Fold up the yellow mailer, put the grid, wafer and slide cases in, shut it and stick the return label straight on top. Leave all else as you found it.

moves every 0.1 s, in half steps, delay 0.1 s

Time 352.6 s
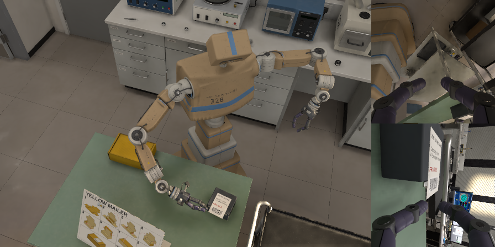C552 R526889414588531465529405489013t500485646i500515647e444842489 L659879533459586469541486410021t500519646i500482646e686813610

R547512488t500505500i500495500
R538500487t500505500i500495500
R527500492t500505500i500495500
R516498494t500505500i500495500
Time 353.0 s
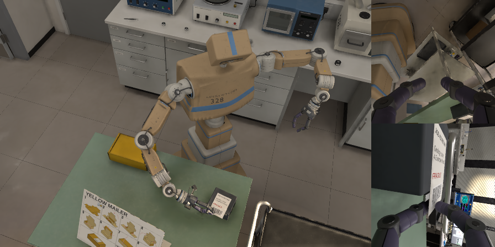C552 R534891411588531464529405489001t500491646i500509647e450845486 L659879533459586469541486410021t500519646i500482646e686813610

R509498497t500501500i500499500
Rt500505497i500490495
Rt500511494i500482490
R502496501t500515492i500477487
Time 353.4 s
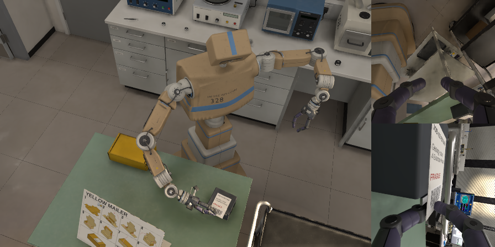C552 R535891411588531464529405488000t500493645i500507646e451845485 L659879533459586469540486410021t500519646i500482646e686813610

hold
Ri500479489
hold
hold
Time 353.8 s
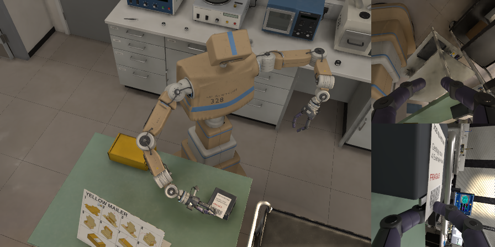C552 R535891411588531464529405489000t500494645i500506645e451845485 L659879533459586469541486410021t500519646i500482646e686813610

hold
R501488503
R499478504
R503470507
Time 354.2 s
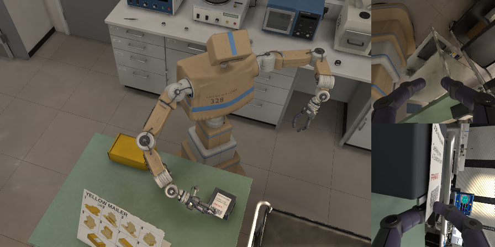C552 R535889411588531464529405489000t500494645i500506645e451845485 L659879533459586469541486410021t500519646i500482646e686813610

R502468508
R503464509
R503464509
R503464509
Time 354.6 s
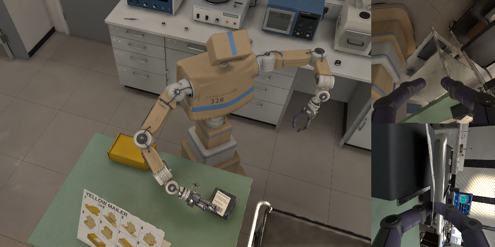C552 R536883412588531464529405489000t500494645i500506645e448842486 L659879533459586469541486410021t500519646i500482646e686813610

R502462511
R502456508
R499452504
R499466502
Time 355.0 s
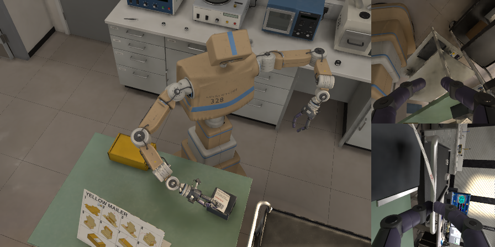C552 R537876414588531464529405488000t500494645i500506645e446839486 L659879533459586469541486410021t500519646i500482646e686813610

R499484502
hold
hold
hold
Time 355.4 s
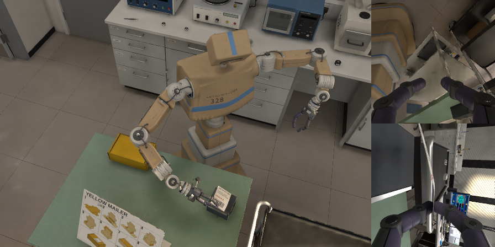C552 R537873414588531464529405488000t500494645i500506645e445838486 L659879533459586469541486410021t500519646i500482646e686813610

hold
R525486534501490498500 L476492496503500502500
R551476563501480498500 L455488489506500506500
R566472581499474497500 L442486485507500507500
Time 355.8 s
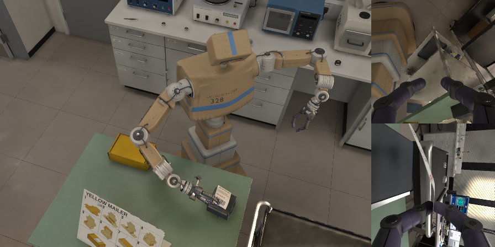C552 R542871420590531470529405490000t500494645i500506645e445837486 L655878532458586470541489409021t500519646i500482646e686813607

R566476581501474496500e515496488 L442486485507498507500
R566482581501472496500 L442484485507498507500
R565486582501472496500 L442484485509500508500
R562492583502470497500 L445486485509500508500
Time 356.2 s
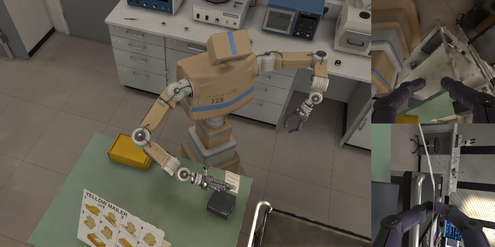C552 R556868436595528488528404495000t500494645i500506645e448837484 L643875529454585475542496409021t500519646i500482646e686812600

R564494584501470496500 L443486484507500507500
R563496581501470496500 L442486485507500507500
R565496582502468494500 L444486486507500507500
R565492582502468494500 L442484485507500507500
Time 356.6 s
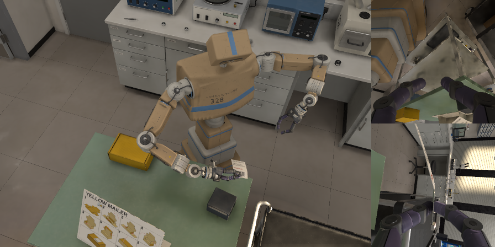C552 R570867453596525509525403500000t500494645i500506645e456841481 L632873525450584480542503409021t500519646i500482646e685811591

R565490582500468493500 L442484485507500507500
R566486581500468493500 L442486485509498508500e488488453
R566482581500468493500 L444486486509498508500e487488455
R563484581502470494500 L445484485507500507500e488498453
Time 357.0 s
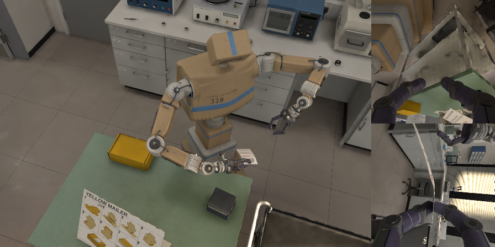C552 R582865468594521528520402504000t500494645i500506645e465843478 L621871522446583484542510410021t500519646i500482646e684810584

R564484584503472492500 L442484485507500507500e486500452
R564488584501472491500 L442486485508500506500
R560488579500474493500 L446486488508500506500
R534492550501484496500 L467490492
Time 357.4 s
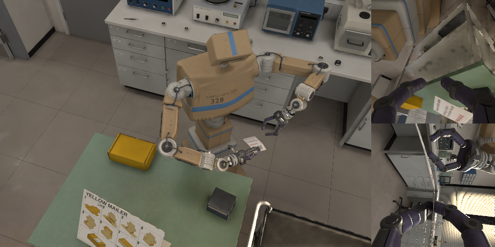C552 R597862487586515549513401507000t500494645i500506645e483845475 L609868519442581490542518411021t500519646i500482646e679809572

R512496522 L485494497
hold
hold
hold
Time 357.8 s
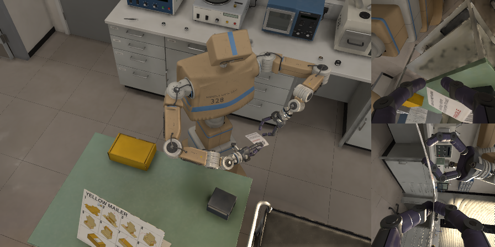C552 R599862490585514551512401507000t500494645i500506645e485845475 L607868518442581490542519411021t500519646i500482646e679809571

R499498502
hold
R499498502
hold
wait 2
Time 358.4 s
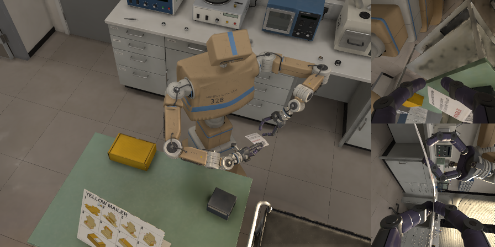C552 R599862489585514551512401507000t500494645i500506645e485845475 L607868518442581490542519411021t500519646i500482646e679809571

B498498497
B492491487
B484481472
B475472457
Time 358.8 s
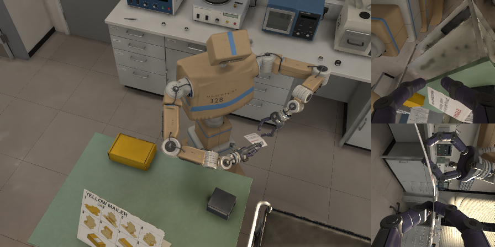C552 R592863489587514548513401507000t500494645i500506645e476845479 L601868517441580492538519410021t500519646i500482646e674809567

B468465446
B463459438
B459456433
B459456433
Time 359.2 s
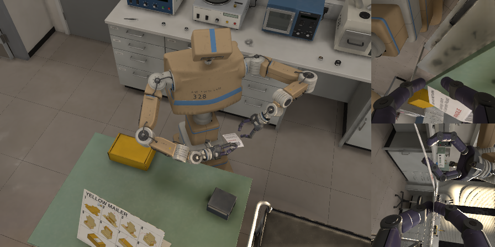C552 R554862490594514532513401504000t500494645i500506645e440845500 L568868516441581502522519404021t500519646i500482646e650809553

B462459438
B468464446
B475472457
B482480470
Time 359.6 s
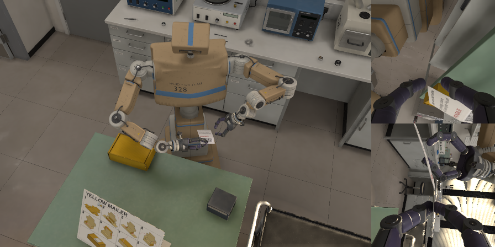C552 R521862496598514517514401502000t500494645i500506645e411845524 L539867521442581512507519402021t500519646i500482646e626809544

B492490485
B499491490
B503483483
B505469469
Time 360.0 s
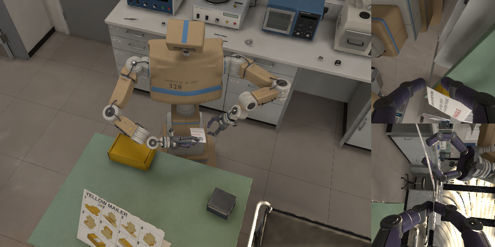C552 R513863497598515513515401502000t500494645i500506645e402845530 L532868520442580514502519402021t500519646i500482646e617809539

B506456456
B507446445
B507440439
B507437436
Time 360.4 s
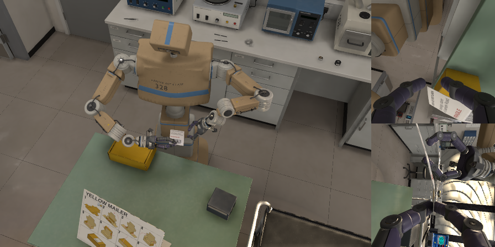C552 R474862494599514498514401500000t500494645i500506645e371845543 L496868514445581523488519403021t500519646i500482646e586809520

B507438437
B507440439
B506447446
B505458457
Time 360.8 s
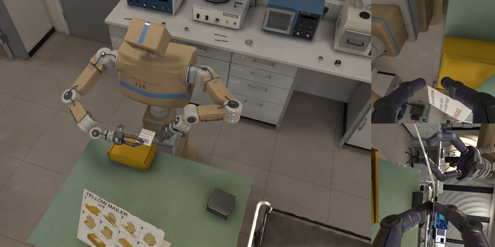C552 R433862497597514481514401497000t500494645i500506645e340845562 L458868513450581532471519406021t500519646i500482646e548809504

B504471471
B502485485
hold
hold
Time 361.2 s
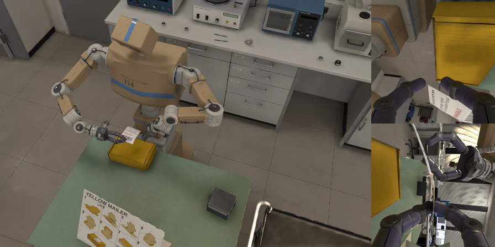C552 R420862499596514476513401496000t500494645i500506645e331845570 L446868514452581534466519408021t500519646i500482646e535809501

hold
hold
hold
hold
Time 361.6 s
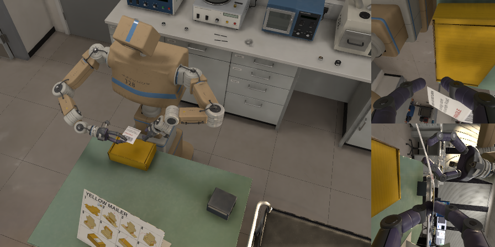C552 R420862499596514476513401496000t500494645i500506645e330845570 L446868514452581534466519408021t500519646i500482646e535809500

hold
R500522500
R499546497500498500500
R512554496
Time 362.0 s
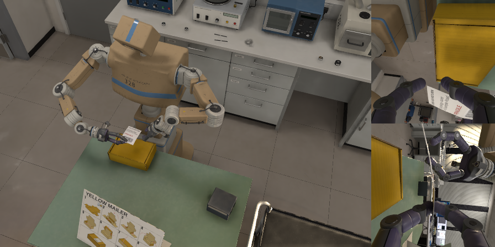C552 R421867499596514476513401496000t500494645i500506645e332846569 L447868514452581534466519408021t500519646i500482646e535809500

R527544496500498500500
R526526498
hold
R501500503499500502500
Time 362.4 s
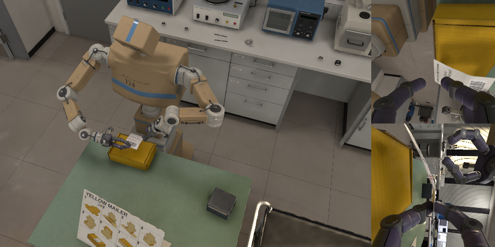C552 R425874498596514478513401496000t500494645i500506645e336849567 L447868514452581534466519408021t500519646i500482646e535809500

R498496503
hold
hold
hold
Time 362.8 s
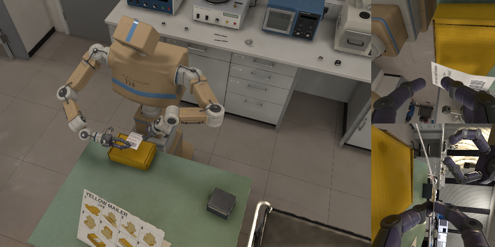C552 R424874498596514478514401497000t500494645i500506645e336849567 L447868514452581534466519408021t500519646i500482646e535809500

R498496503
R497496505
hold
hold
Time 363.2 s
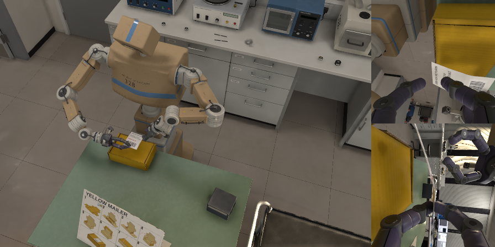C552 R424874498596514478514401497000t500494645i500506645e336849567 L447868514452581534466519408021t500519646i500482646e535809500

hold
R494504506487500498500 L480514508
R490512508472498498500 L457530514500498500500
R486518510465498498500 L446540516
R488516511463498497500 L447538518
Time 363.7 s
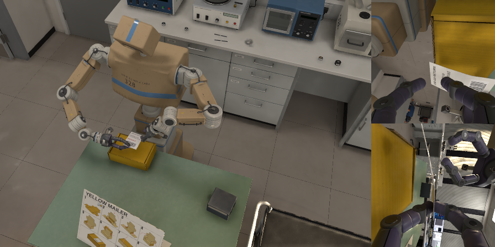C552 R423875499597511477513401509000t500494645i500506645e335851569 L441872516452581534467519408021t500519646i500481646e528812498

R489518512463500497500 L453540516499498502500
R489514509466500497500 L458540515
R493508507479500498500 L474536509
L489530505
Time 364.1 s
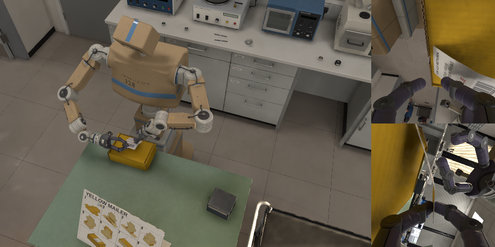C552 R420879500597504476512406533000t500494645i500506645e335854571 L432881518451580534467519407021t500519646i500481646e520817497

L501528503
L502524504
L501520503
R501498503 L499516502
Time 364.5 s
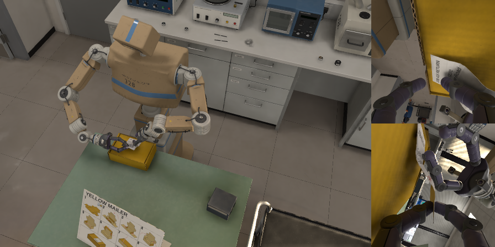C552 R420879500597503476512407534000t500494645i500506645e335854571 L431886519451580534468519407021t500519646i500481646e520820497

L501518503
L502522504
L505520503t500505502
Lt500507503
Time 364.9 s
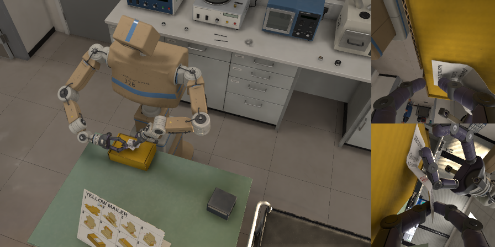C552 R419879500597503475512407534000t500494644i500506645e335854572 L430888518449580532468517407016t500514643i500481646e520822497

Lt500508504
Lt500510504
Rt500510495i500485493 Lt500511504
R506494502t500503499i500495498 Lt500512505
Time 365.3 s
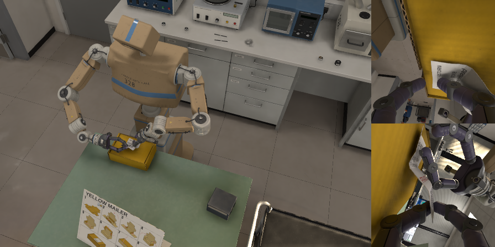C552 R419879500597503475512407534000t500494644i500506645e335854571 L430888518449580532468517407016t500514644i500481646e520822497

R506490502t500499500i500501500 Lt500513505
R507486500t500497500i500503500 Lt500514505
R506484499t500495500i500505500 Lt500515505
R505484496t500490501i500508500 Lt500516505
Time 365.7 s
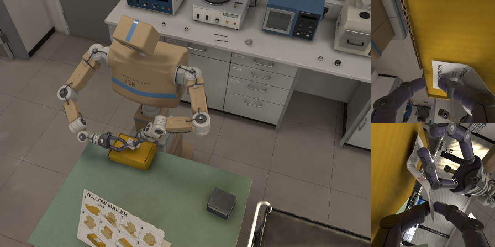C552 R420878501597503476512407533000t500493644i500508646e335853572 L431888518449580532468517407016t500515644i500481646e520822497

R503486492t500489502i500507501 Lt500516505
R499492487t500490502 Lt500517505
R495494479t500493502
R493494474t500496501 Lt500517505
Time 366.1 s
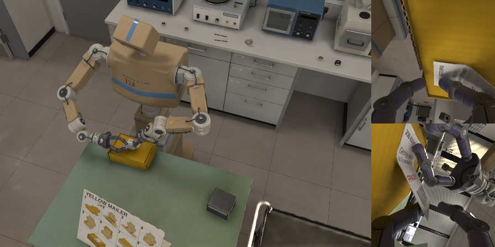C552 R419877499597504476512406533018t500480646i500515646e336852570 L431888518449580533467517407019t500517645i500481646e520822497

R492494473t500501500i500501500 Lt500517505
R488492471t500504499
R486492471497502501500t500506499
R486494471t500507498
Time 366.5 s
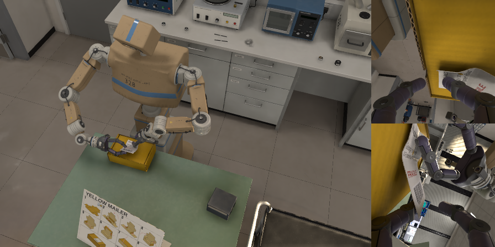C552 R418877494597504476511406533023t500476647i500516646e339851566 L431887518449580532467516407025t500524647i500481646e520822497

R480492472t500509498 Lt500509503
R463488487t500510498 Lt500506502
R439482505t500509498 L508522510t500502502
R425478515 L506510509t500500501
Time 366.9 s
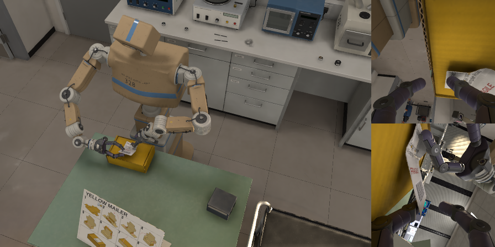C552 R413877492597504476512406533019t500480647i500516646e337849566 L430887518448580531467515407029t500527648i500481646e520822497

R426480525t500505498 L504494508t500501501
R431478538 L503478507t500501501
R435470546 L502468501t500499500
R434464552t500499500 L496472485494500501500t500495498
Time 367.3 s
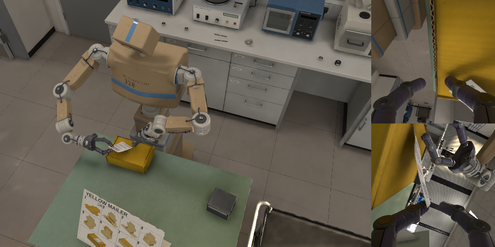C552 R399874496597504475512407534013t500487645i500516646e330846572 L431886518450580533468518407027t500526648i500481646e520821497

R439464551 L489484466488500504500t500495498
R463476533t500498501 L485492454484500506500t500496498e493486500
Rt500498501 L484496448481500507500e489486498
Rt500498501 L485498447481498507500
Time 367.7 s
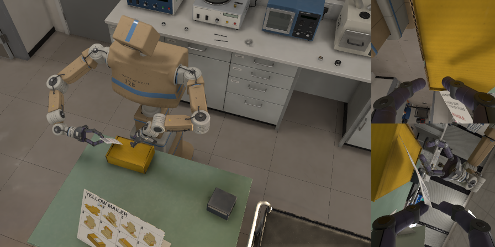C552 R387868505597504475513407534014t500486645i500516646e320843582 L429882512449581528467511406022t500521647i500481646e519817496

Rt500498500 L486498452481498507500
Rt500498500 L490508464485500504500
L495516479491500503500
R501498503 L498522492
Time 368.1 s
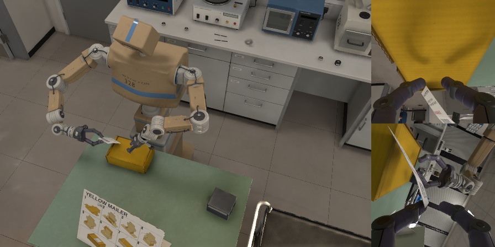C552 R387868505597504475512407534016t500483646i500516646e320842582 L425883502445582518467498406022t500520646i500481646e518816496

L502520501
L502518504
L501514503
Rt500501500 L502514501
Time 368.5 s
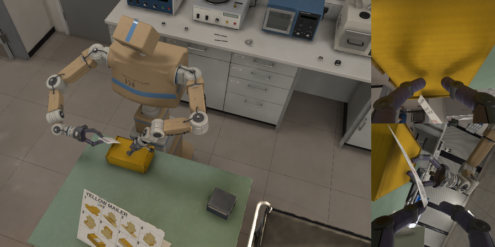C552 R387868505597504475512407534017t500482646i500516646e320842582 L425888501445582516467497406022t500520646i500481646e517820496

L503514502
L503516502
R502498501t500500501 L503516502499500497500
Lt500499500i500503500
